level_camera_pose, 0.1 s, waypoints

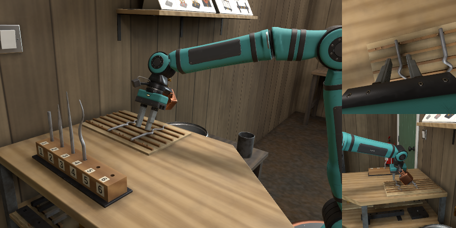R -84 373 933, -27 91 -32, -77 0 64, 36. Base. Camera 1282, 1 33 94, 100 -4 0
R479593483473591468423500564036 B500500500

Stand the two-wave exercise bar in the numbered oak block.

R479598483473591468423500564036
